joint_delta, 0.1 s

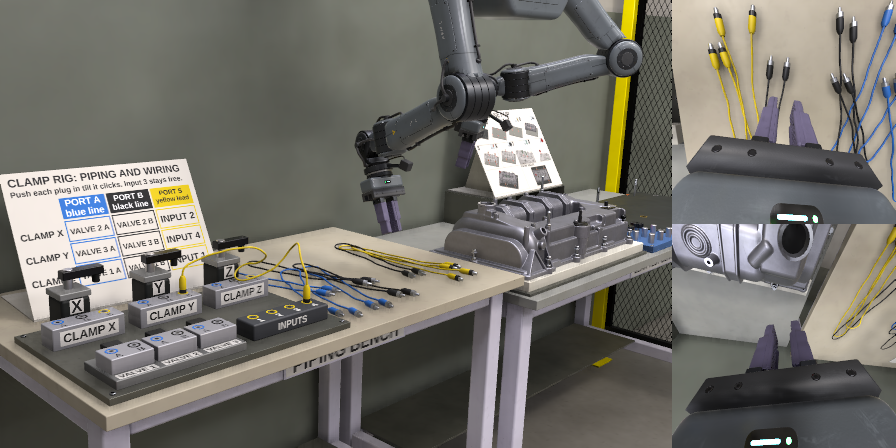R joints -39 34 -32 131 12 -69 16, 183 -173 225, 22 7 -97, -31 95 0, 21. L joints -24 6 -18 98 -2 -96 5, 166 178 105, -37 10 -92, 27 96 -1, 20. Torso joints 772. Base. Camera -895 1698 537, 61 -76 -22, -77 -63 2

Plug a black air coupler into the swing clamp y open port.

R499500500500499500500500 L555478502393501469499500
